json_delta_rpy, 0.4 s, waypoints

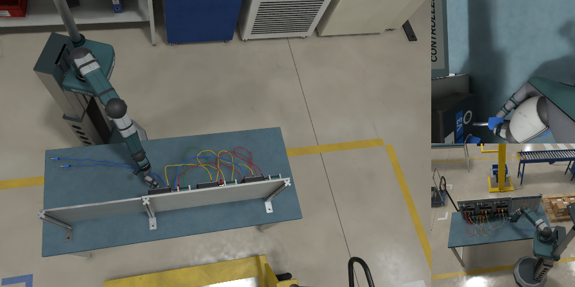R 529 -446 952, 84 -47 -27, -35 -10 -93, 0, tips 10 37 123, 16 59 125, 6 45 63. Base. Camera 747 -864 2802, 3 38 -92, 98 19 11

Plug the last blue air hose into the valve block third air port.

{"arm": {"position": {"x": 1.6, "y": -0.8, "z": -0.2}, "rotation": {"roll": 0.0, "pitch": 0.0, "yaw": 0.1}, "thumb": {"thumb_x": 9.7, "thumb_y": 18.5, "thumb_z": -7.0}, "index": {"index_x": 3.2, "index_y": -18.5, "index_z": -7.0}, "middle": {"middle_x": 0.0, "middle_y": 0.5, "middle_z": -1.5}}}
